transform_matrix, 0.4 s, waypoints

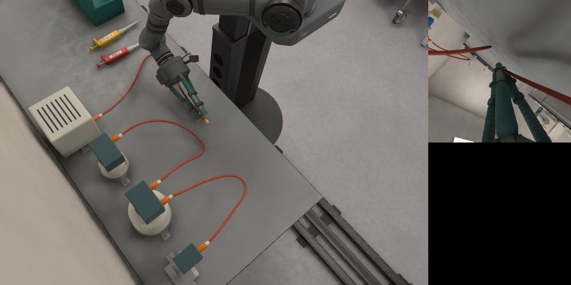R 97 -380 53, 94 -3 -34, -34 0 -94, 18. Base. Camera 533 -759 1064, -29 31 -91, 63 77 6
matrix: -0.026 -0.338 0.941 0.097 -1.000 0.002 -0.026 -0.380 0.007 -0.941 -0.337 0.053; gripper: 0.018
base: 0.000 0.000 0.000

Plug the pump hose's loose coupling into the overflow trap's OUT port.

matrix: -0.445 -0.321 0.836 0.097 -0.896 0.145 -0.420 -0.405 0.013 -0.936 -0.352 0.137; gripper: 0.000
